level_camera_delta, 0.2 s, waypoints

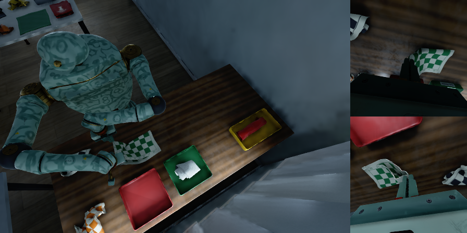R -303 848 131, -7 98 16, -90 0 -43, 3. L -358 848 250, 5 99 -12, 90 1 44, 2. Base. Camera 1005, 0 91 42, 100 0 0

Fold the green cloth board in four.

R510473501499505500501 L514473507500505499501 B500500500
